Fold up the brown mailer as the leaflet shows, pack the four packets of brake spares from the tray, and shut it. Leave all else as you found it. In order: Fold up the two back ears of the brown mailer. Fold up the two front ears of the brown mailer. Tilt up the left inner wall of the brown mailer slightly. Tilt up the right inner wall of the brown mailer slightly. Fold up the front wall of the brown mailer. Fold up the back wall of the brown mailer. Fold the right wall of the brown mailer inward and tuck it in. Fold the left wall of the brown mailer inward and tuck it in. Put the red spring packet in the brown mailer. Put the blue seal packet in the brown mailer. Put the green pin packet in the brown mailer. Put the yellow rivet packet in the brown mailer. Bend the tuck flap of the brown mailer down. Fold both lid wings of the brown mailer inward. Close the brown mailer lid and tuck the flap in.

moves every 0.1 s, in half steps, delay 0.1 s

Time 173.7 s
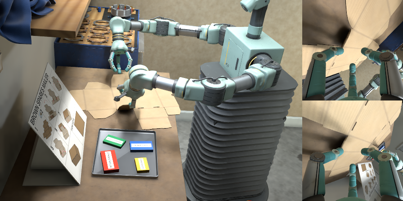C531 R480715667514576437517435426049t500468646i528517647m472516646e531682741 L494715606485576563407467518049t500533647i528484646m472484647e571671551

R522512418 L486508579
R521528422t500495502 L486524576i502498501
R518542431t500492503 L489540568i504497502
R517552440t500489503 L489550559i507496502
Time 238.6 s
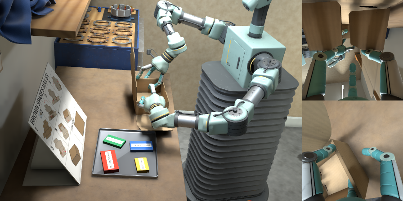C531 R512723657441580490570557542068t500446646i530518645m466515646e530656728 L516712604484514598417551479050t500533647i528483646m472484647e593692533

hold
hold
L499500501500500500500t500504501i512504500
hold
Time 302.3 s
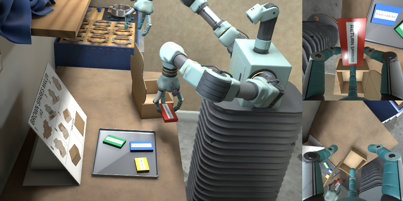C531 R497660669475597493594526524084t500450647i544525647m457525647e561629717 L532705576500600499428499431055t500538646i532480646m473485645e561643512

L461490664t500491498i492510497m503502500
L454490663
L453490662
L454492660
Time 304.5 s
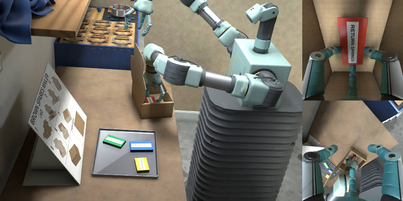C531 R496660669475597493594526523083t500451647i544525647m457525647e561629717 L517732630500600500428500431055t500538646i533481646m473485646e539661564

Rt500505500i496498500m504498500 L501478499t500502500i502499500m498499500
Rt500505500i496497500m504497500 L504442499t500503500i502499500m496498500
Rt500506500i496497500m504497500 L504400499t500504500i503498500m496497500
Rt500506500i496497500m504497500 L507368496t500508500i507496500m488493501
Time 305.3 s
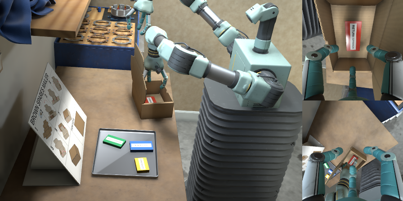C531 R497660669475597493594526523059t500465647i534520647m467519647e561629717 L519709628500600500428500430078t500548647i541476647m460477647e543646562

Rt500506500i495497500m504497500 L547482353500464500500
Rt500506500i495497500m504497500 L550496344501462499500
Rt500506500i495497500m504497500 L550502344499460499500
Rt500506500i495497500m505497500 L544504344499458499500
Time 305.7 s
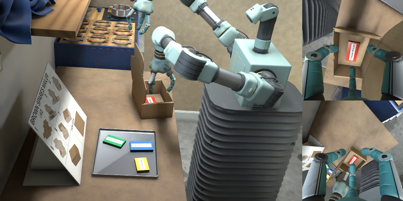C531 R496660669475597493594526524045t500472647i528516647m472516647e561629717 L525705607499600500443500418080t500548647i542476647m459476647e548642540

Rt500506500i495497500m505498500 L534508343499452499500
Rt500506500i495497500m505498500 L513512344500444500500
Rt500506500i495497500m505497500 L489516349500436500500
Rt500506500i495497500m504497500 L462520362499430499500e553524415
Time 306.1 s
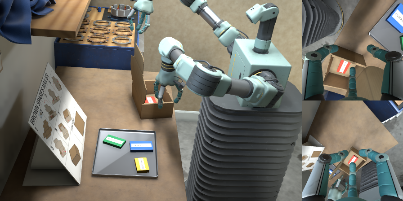C531 R497660669475597493594526523030t500481647i521513647m478513647e561629717 L531706579499600501469500405080t500548647i542476647m459476647e560646511

Rt500506500i495497500m505497500 L443522376499428499500e538522442
Rt500506500i495497500m505497500 L426524390499426499500
Rt500506500i495497500m505497500 L416524400500424500500
Rt500506500i495497500m505497500 L413526406500424500500
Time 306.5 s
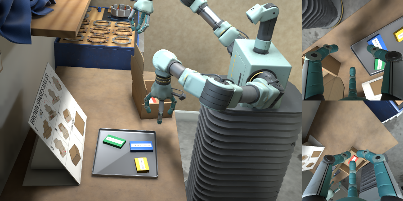C531 R497660669475597493594526523018t500487647i516510647m483510647e561629717 L524709561500600500504500400080t500548647i542476647m459476647e566648504

Rt500506500i495497500m505497500 L415532410499426501500
Rt500505500i495497500m505497500 L426550421499432501500
Rt500503499i495497499m505497499 L443568438499442501500
Ri495497499m505497499 L466558461499462501500
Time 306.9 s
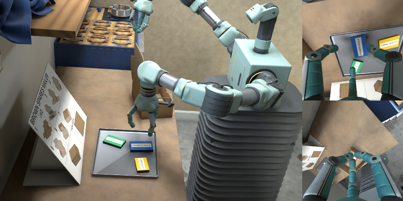C531 R496660669475597493594526524005t500494647i511506647m489507647e561629717 L510715546500600501544500410080t500548647i542476647m459476647e566653502

Ri495497499m505497499 L484534482499480501500
Ri495497500m505497500
Rm505497499
Rt500505498i495497497m505497497
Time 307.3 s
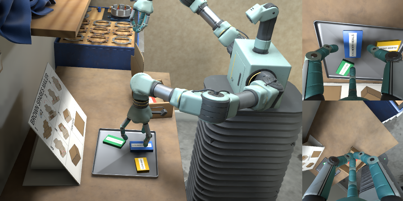C531 R496660669475597493594526524000t500494647i508505648m492505647e561629717 L505723541500600500559500419080t500548647i542476647m459476647e564658502

Ri494496495m506497496
Ri494496496
hold
L500498500
Ri494496497
Ri494497497m505497497
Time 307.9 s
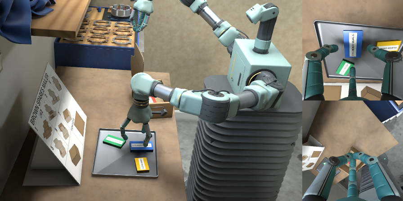C531 R496660669475597493594526523000t500494647i507504647m493504647e561629717 L505723541500600500559500419080t500548647i542476647m459476647e564658502

L501498501
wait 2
Rm505498497 L503518500
Rt500504497i495497496 L504538499
L504550499
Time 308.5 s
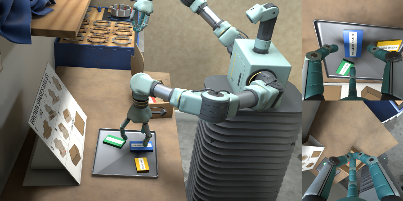C531 R496660669475597493594526524000t500495647i507505647m493505647e561629717 L505723541500600500559500419080t500548647i542476647m459476647e564659502

Ri495497497 L503544500
L503530500
Rt500503498 L503520500
L503512500
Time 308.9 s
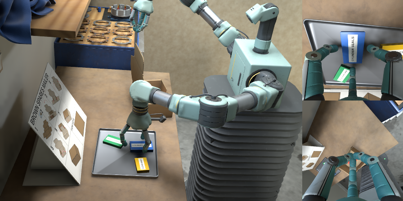C531 R496660669475597493594526524000t500495646i507505647m493505647e561629717 L505731541500600500559500419080t500548647i542476647m459476647e564663501

hold
L501502501
Rm504498498
hold
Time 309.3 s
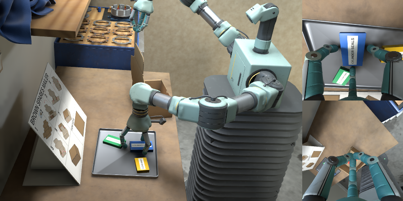C531 R497660669475597493594526524000t500494646i507505647m493505647e561629717 L505733541500600500559500419080t500548647i542476647m459476647e563664501

hold
Lt500496500i496502500m504502500
Lt500488500i490506500m510506500
Ri496498498 Lt500488500i490506500m510506500
Lt500498500i497502500m503502500
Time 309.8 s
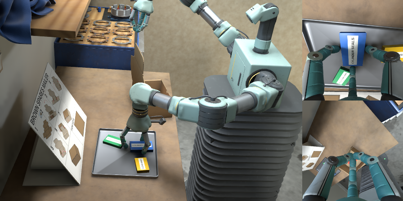C531 R496660669475597493594526523000t500494646i507505647m493505647e561629717 L505733541500600500559500419067t500541647i536479647m464479647e563664501

Lt500496498i493504498m507504498
Lt500492498i489507497m510506497
Lt500490498m510506497
hold
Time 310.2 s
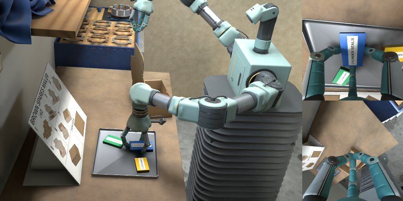C531 R496660669475597493594526523000t500494646i507505647m493505647e561629717 L505733541500600500559500419059t500538646i533480646m469482646e563664501

L503494500t500492498
L503486500i491507498
L503476500
L503456500
L503440500
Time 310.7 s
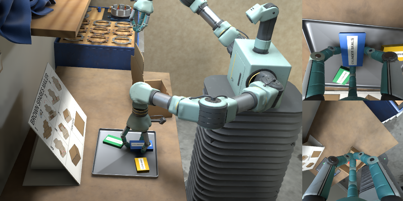C531 R496660669475597493594526524000t500494646i507505647m493505647e561629717 L505732541500600500559500419059t500538646i533480646m469482646e564664501

L501430501
L503432503
Rm504499498 L503452503
L503472500
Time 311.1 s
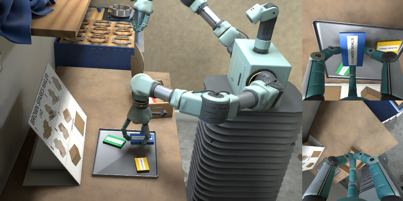C531 R497660669475597493594526524000t500494646i507505647m493505647e561629717 L505722541500600500559500419059t500538646i533481646m469482646e564658501

L503490500
hold
Rt500503499
Li491508497m508505498
Rt500503498 L511478511500512500500
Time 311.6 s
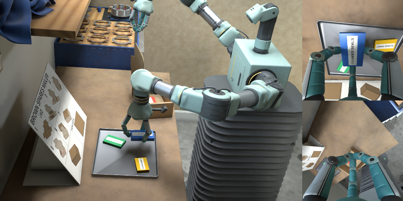C531 R496660669475597493594526523000t500494646i507505647m493505647e561629717 L505719541500600500559500419059t500538646i533481646m469482646e565657502

L528446528500530500500
L551428551500552500500
Ri496498498 L570436572500566500500
L583458584500572500500
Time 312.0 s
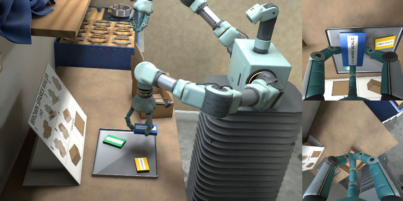C531 R496660669475597493594526524000t500494646i507505647m493505647e561629717 L511711547500600500539500408058t500538646i533481646m469482646e566651502

L587476589500576500500e499474513
L585482593500576500500e492476520
L581484600501578499500e480476534
L571484613501576499500e465476555
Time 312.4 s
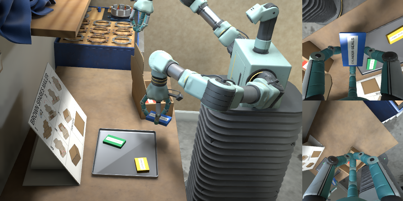C531 R497660669475597493594526523000t500494646i507505647m493505647e561629717 L523708560499600500504500400058t500538646i533481646m469482646e566648503

L556484628501576499500
Rt500502499 L533484643500570500500
Ri496499498 L507486653500562500500i492508497m507506498
Rm504498498 L484488658500554500500
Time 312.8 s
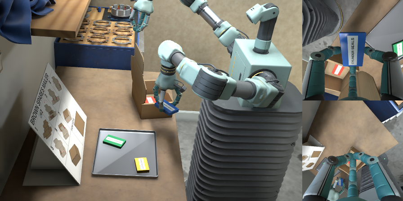C531 R497660669475597493594526523000t500494646i507505647m493505647e561629717 L530705583500600500459500409058t500538646i533481646m469483646e557643518

L467488659500548500500
L457488657500544500500
L454488654501540499500
L458504645503536500500
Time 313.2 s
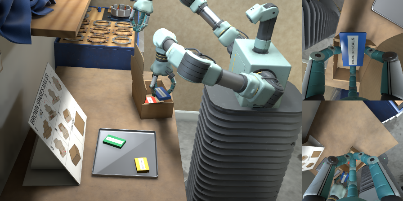C531 R496660669475597493594526523000t500494646i507505647m493505647e561629717 L525704606500600499439500420058t500539646i533482646m469483646e549641536

L464528625501532501500
Ri496498498 L474560589501524501500
L485586550
L493600518
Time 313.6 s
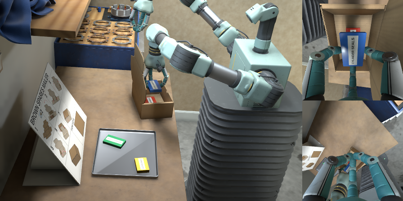C531 R497660669475597493594526523000t500494646i507505647m493505647e561629717 L519709625501600499427500432058t500539646i533482646m469483646e544643558

L500598503
L503584497
L504564499501500501500
L504540499
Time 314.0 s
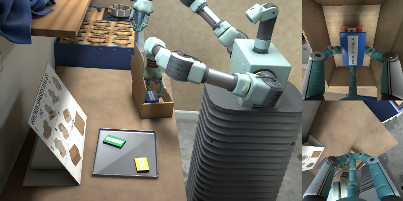C531 R496660669475597493594526523000t500494646i507505647m493505647e561629717 L518725627501600500426500433058t500539646i533482646m469483646e541654561

Rt500503499
L503506497
hold
Rt500503498
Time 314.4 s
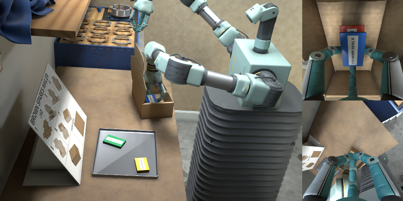C531 R496660669475597493594526523000t500494646i507505647m493505647e561629717 L518729627500600500426500433058t500539646i533482646m469483646e540657561

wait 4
L501496496
hold
hold
hold
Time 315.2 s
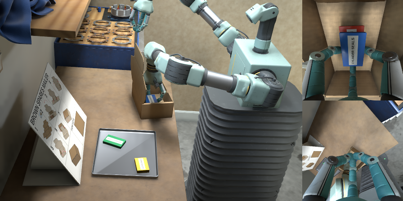C531 R496660669475597493594526523000t500494646i507505647m493505647e561629717 L518729626500600500426500433058t500539646i533482646m469483646e540657560

Lt500491498i492508498m506506498
hold
Lt500493499i494506499m504504499
L503496497t500498500i498502500m502501500
L503494497t500501500i501500500m500499500
L503488497t500502500i502499500m498499500
L503478500t500503500i503498500m497498500
L504442499t500504500i503498500m496498500
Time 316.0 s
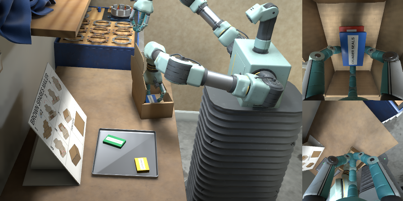C531 R496660669475597493594526523000t500494646i507505647m493505647e561629717 L518728626500600500426500433063t500541647i535481647m468482646e540657560

L506402497t500511500i509494500m488493500
L513372482500506500500t500509500m489493500
L518370459500514500500
L531406418500526500500
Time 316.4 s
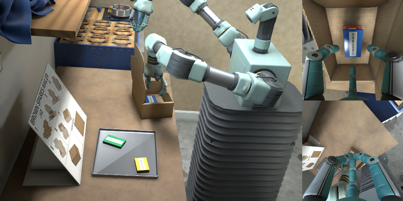C531 R496660669475597493594526523000t500494646i507505647m493505647e561629717 L518716626500600500426500433081t500550647i542476647m459477646e542649560

L539446381500538500500
L546482351500548500500
L549498340500552500500
L550502338500554500500
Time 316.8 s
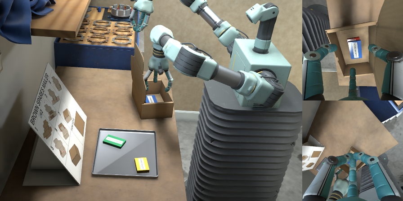C531 R497660669475597493594526523000t500494646i507505647m493505647e561629717 L524704611500600500415500448086t500552647i544475647m456475646e547641544

L547502341499554499500
L534504346499558499500
L519508353499564499500
L492510369500572500500
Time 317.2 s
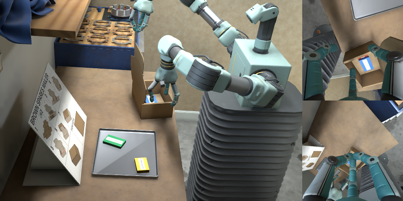C531 R497660669475597493594526523000t500494646i507505647m493505647e561629717 L531705585500600500403500475086t500552647i544475647m456475646e557641520

L470512388500576500500
L447514411500578500500
L432514430497578500500
L418514444499578501500
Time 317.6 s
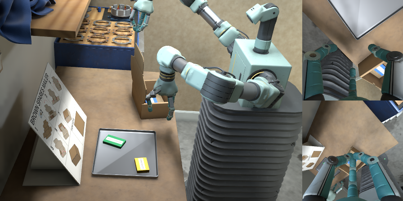C531 R497660669475597493594526523000t500494646i507505647m493505647e561629717 L528707565500600501401500515086t500552647i544475647m456475646e566643506

L411514454499578501500
L406514458499578501500
L405516460499578501500
L404516461499578501500
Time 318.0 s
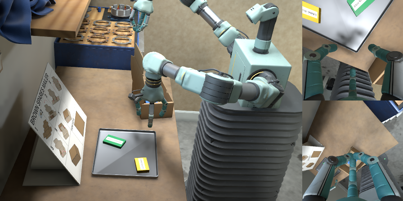C531 R496660669475597493594526524000t500494646i507505647m493505647e561629717 L512710556500600500419500559087t500552647i544475647m456475646e563645509

L404516461501578501500
L405518462501578501500
L408524462500578503500
L421544467499574501500
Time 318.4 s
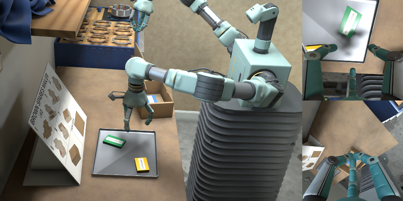C531 R496660669475597493594526524000t500494646i507505647m493505647e561629717 L498713550501600501447500585087t500552647i544475647m456475646e559647513

L436560474499568501500
L460554483499548501500
hold
hold
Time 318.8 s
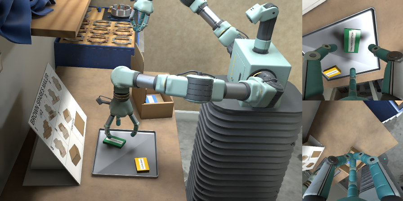C531 R496660669475597493594526523000t500494646i507505647m493505647e561629717 L487721545501600500482500598087t500552647i544475647m456475646e552653520

hold
hold
hold
hold
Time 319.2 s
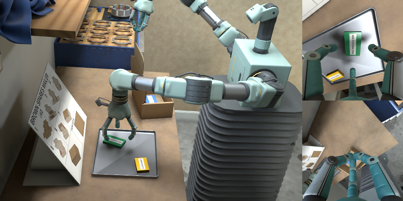C531 R497660669475596493594526523000t500494646i507505647m493505647e561629717 L486723545500600500486500599087t500552647i544475647m456475646e552654520

hold
hold
L504498501
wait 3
L501518499t500496500i496502500m504502500
L501538499500502500500t500488500i489506500m511506500
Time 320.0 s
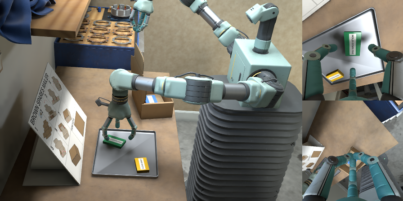C531 R496660669475597493594526523000t500494646i507505647m493505647e561629717 L486723545500600500486500599087t500552647i544475647m456475646e552654520

L501550499t500488500
L503546500t500488500i490506500m510506500
Rm504497498 L503532500t500499500i499501500m501500500
L503522500t500495499i494503499m506503499
